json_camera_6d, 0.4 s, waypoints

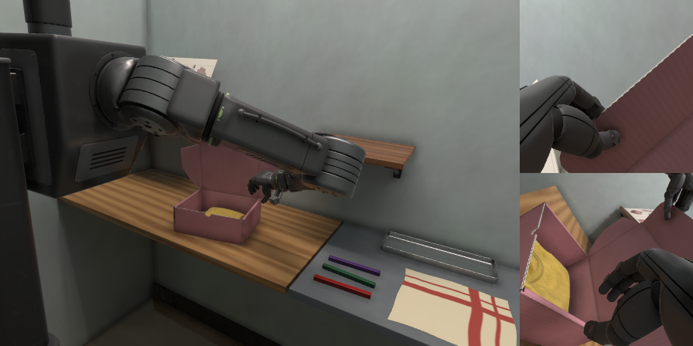R -6 71 1029, -17 64 75, -72 -60 35, 32, tips 13 17 104, 18 61 105, 3 62 105, -11 62 102, -23 63 92. L -156 -140 1114, 33 47 82, -38 86 -34, 0, tips 13 -36 103, 17 -48 106, 3 -45 105, -10 -43 102, -23 -44 92. Base. Camera 528, 7 -95 -29
{"right": {"position": [-0.006, 0.071, 1.029], "rotation": [-0.677, 0.476, -0.561, -0.716, -0.603, 0.353], "gripper": 0.032, "thumb": [0.013, 0.017, 0.104], "index": [0.018, 0.061, 0.105], "middle": [0.003, 0.062, 0.105], "ring": [-0.011, 0.062, 0.102], "little": [-0.023, 0.063, 0.092]}, "left": {"position": [-0.156, -0.140, 1.114], "rotation": [0.864, 0.202, -0.461, -0.382, 0.859, -0.341], "gripper": 0.000, "thumb": [0.013, -0.036, 0.103], "index": [0.017, -0.048, 0.106], "middle": [0.003, -0.045, 0.105], "ring": [-0.010, -0.043, 0.102], "little": [-0.023, -0.044, 0.092]}, "base": [0.000, 0.000, 0.000]}

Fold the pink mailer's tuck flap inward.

{"right": {"position": [-0.024, 0.087, 1.046], "rotation": [-0.437, 0.689, -0.578, -0.896, -0.389, 0.214], "gripper": 0.032, "thumb": [0.013, 0.017, 0.104], "index": [0.017, 0.061, 0.105], "middle": [0.003, 0.061, 0.105], "ring": [-0.011, 0.062, 0.102], "little": [-0.024, 0.063, 0.092]}, "left": {"position": [-0.158, -0.135, 1.119], "rotation": [0.864, 0.203, -0.461, -0.386, 0.854, -0.348], "gripper": 0.000, "thumb": [0.012, -0.042, 0.101], "index": [0.017, -0.037, 0.102], "middle": [0.004, -0.041, 0.102], "ring": [-0.010, -0.040, 0.100], "little": [-0.023, -0.043, 0.091]}, "base": [0.000, 0.001, 0.000]}
